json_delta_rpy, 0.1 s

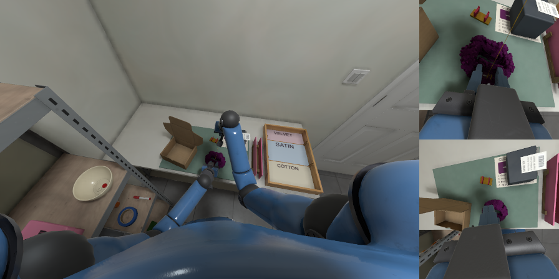R 568 -131 275, 40 2 -92, -22 -97 -12, 0. L 487 -83 59, 69 -34 -64, -36 -93 10, 32. Base. Head -7 55. Camera 101 -8 896, 57 -7 -82, -12 -99 0

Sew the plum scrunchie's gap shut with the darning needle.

{"right": {"position": {"x": -2.9, "y": 1.1, "z": -3.9}, "rotation": {"roll": 0.6, "pitch": 0.9, "yaw": 0.0}}, "left": {"position": {"x": -0.9, "y": 0.8, "z": 3.4}}}
